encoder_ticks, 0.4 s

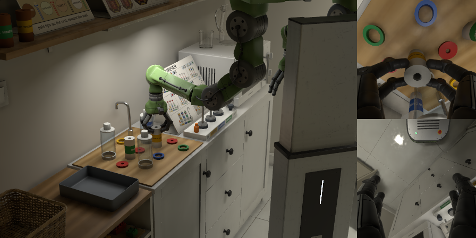R joints -13 -48 85 80 106 164 29, 366 -130 1031, 0 0 -100, 0 100 0, 126, tips 18 -74 147, 18 74 147, -18 74 147, -18 -74 147. L joints 37 -4 39 66 136 126 10, 419 450 881, 0 0 -100, -1 100 0, 26, tips 18 23 130, 18 -19 131, -18 -20 131, -18 22 131. Torso joints 809. Base. Camera -1525 891 1749, 89 -25 -38, -27 -96 -1
1897,1504,3020,2963,3251,3913,2378,126,18,-74,147,18,74,147,-18,74,147,-18,-74,147,2465,2003,2487,2805,3591,3479,2159,26,18,23,130,18,-19,131,-18,-20,131,-18,22,131,809,0,0,2048

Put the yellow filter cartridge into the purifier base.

1897,1504,3020,2963,3251,3913,2378,126,18,-74,147,18,74,147,-18,74,147,-18,-74,147,2464,1989,2530,2811,3554,3538,2122,12,18,14,126,18,-6,123,-18,-5,123,-18,6,123,809,0,0,2048
